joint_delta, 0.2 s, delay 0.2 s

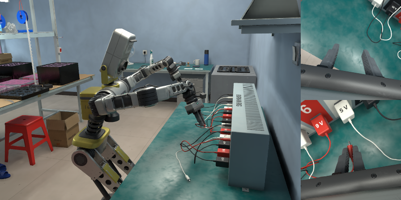R joints 107 23 -101 86 77 -86 88, 567 -122 117, 44 -21 -87, -43 -90 0, 11. L joints 116 75 -88 116 82 -91 51, 450 352 206, 54 11 -84, 20 -98 0, 54. Torso joints 276. Base. Camera 529 -1414 605, -17 95 -27, 98 17 -3

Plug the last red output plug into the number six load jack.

R528539529383551554199489 L501499500499500499500500 B500500500
